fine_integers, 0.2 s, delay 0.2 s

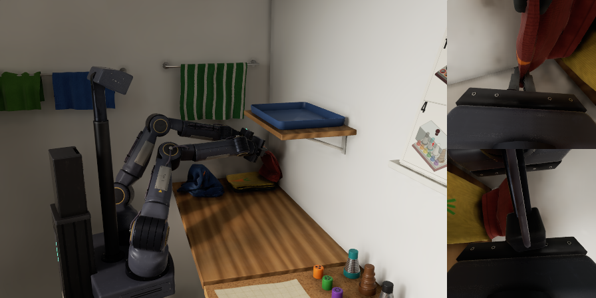R 725 100 191, 84 44 -32, 41 -11 91, 7. L 754 212 191, 90 19 -38, -41 11 -91, 7. Base. Camera -319 -1454 729, 45 85 -27, 88 -47 -1
72461,10028,19121,14303,17274,14797,726,75399,21155,19137,-14562,14353,-7525,734,0,0,0

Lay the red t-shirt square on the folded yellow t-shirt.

69547,10806,17716,14829,17505,14682,446,72535,21937,17758,-14718,14788,-7047,435,-14,-6,0
